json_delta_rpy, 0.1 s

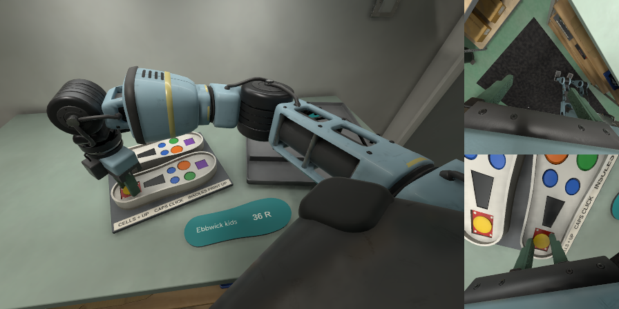R 559 -61 48, -1 0 -100, -96 -26 1, 31. L 359 480 320, 0 0 -100, 0 -100 0, 110. Base. Head -41 44. Camera 187 -55 422, 54 -48 -69, -66 -75 0

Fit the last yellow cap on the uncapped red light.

{"right": {"grip": 0.42}}
